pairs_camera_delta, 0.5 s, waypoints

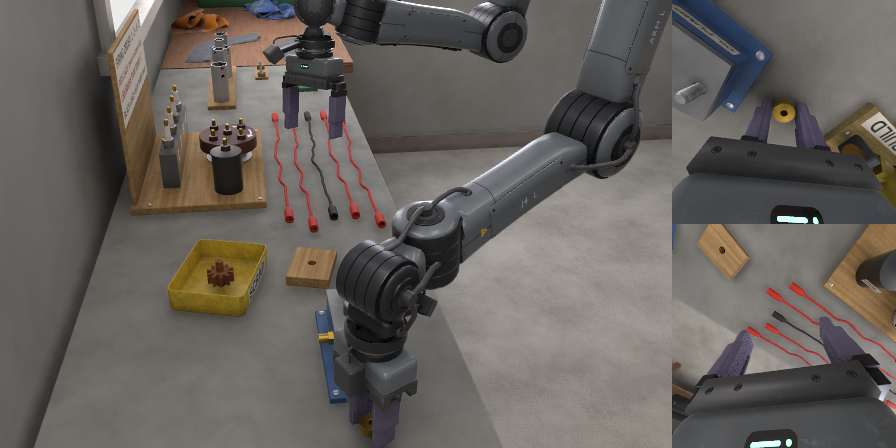R -41 -176 1172, -3 93 37, -78 -25 57, 94. L 43 239 786, -1 86 50, 58 41 -70, 35. Base. Camera 1465, 0 -87 -50

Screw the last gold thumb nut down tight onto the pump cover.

R: position x=+0 y=+0 z=+0 | L: position x=+0 y=-12 z=-6 rotation rx=+0.0 ry=-0.2 rz=-0.1 grip=-17 | base forward=+0 left=+0 turn_left=+0.0
